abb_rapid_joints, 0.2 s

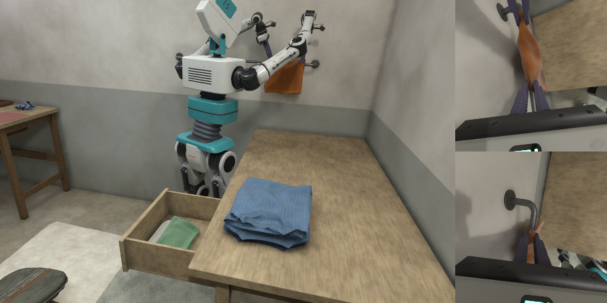R joints 123 26 -89 44 -76 106 -94, 595 -251 1294, 23 15 -96, -87 -42 -28, 14. L joints 119 2 -73 66 -86 96 1, 510 -74 1295, 39 -23 -89, -87 -42 -28, 16. Torso joints 402. Base. Camera -1160 -1076 1432, 72 58 -38, 63 -77 3
T_ROB_R: MoveAbsJ [122.8,26.4,-89.0,43.9,-76.2,105.8,-94.0], vmax, fine, tool0;
T_ROB_R: g_MoveTo 13.7;
T_ROB_L: MoveAbsJ [119.4,2.1,-72.8,66.2,-86.3,96.3,1.1], vmax, fine, tool0;
T_ROB_L: g_MoveTo 15.7;
Set_torso [402.2];
Set_base [0.0,0.0,0.0];

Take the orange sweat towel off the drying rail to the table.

T_ROB_R: MoveAbsJ [123.1,26.1,-89.0,43.1,-76.2,106.3,-94.3], vmax, fine, tool0;
T_ROB_R: g_MoveTo 10.2;
T_ROB_L: MoveAbsJ [119.6,1.9,-72.6,65.5,-86.0,96.5,1.0], vmax, fine, tool0;
T_ROB_L: g_MoveTo 12.5;
Set_base [0.1,0.1,0.0];
